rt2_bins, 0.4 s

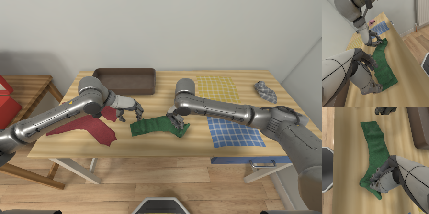R 499 -95 870, -32 -41 -85, 52 67 -53, 0, tips 17 40 135, 25 54 136, 6 54 137, -11 51 132. L 507 145 927, 0 1 -100, -29 96 1, 52, tips 13 -17 134, 25 -85 136, 7 -85 135, -12 -85 131. Base. Head 0 50. Camera 133 1 1467, 64 0 -77, 0 -100 0

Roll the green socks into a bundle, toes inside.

0 134 135 121 90 157 126 255 128 128 128 128 128 128 128 128 128 128 128 128 128 128 128 128 128 128 128 128 128 128 128 128 128 128 128 128 128 128 128 128 128 128 128 128
